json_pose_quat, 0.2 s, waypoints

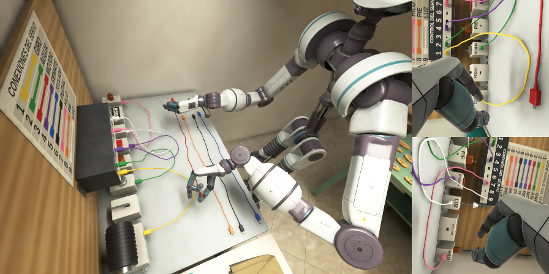R 739 -115 151, 84 -44 -31, 52 81 27, 11, tips 21 36 154, 24 81 155, 9 54 93. L 573 389 102, 27 71 -65, -95 30 -7, 11, tips 22 -36 153, 23 -81 155, 8 -54 93. Base. Camera 647 699 869, -12 -64 -76, -99 2 14
{"right": {"position": [0.739, -0.115, 0.151], "rotation": [0.586, 0.304, 0.749, -0.056], "gripper": 0.011, "thumb": [0.021, 0.036, 0.154], "index": [0.024, 0.081, 0.155], "middle": [0.009, 0.054, 0.093]}, "left": {"position": [0.573, 0.389, 0.102], "rotation": [0.357, -0.548, 0.723, 0.223], "gripper": 0.011, "thumb": [0.022, -0.036, 0.153], "index": [0.023, -0.081, 0.155], "middle": [0.008, -0.054, 0.093]}, "base": [0.000, 0.000, 0.000]}

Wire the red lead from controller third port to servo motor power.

{"right": {"position": [0.736, -0.170, 0.136], "rotation": [0.564, 0.344, 0.744, -0.097], "thumb": [0.021, 0.035, 0.154], "index": [0.024, 0.080, 0.155]}, "left": {"position": [0.564, 0.375, 0.100], "rotation": [0.345, -0.582, 0.695, 0.245], "thumb": [0.021, -0.036, 0.153], "middle": [0.008, -0.054, 0.092]}}
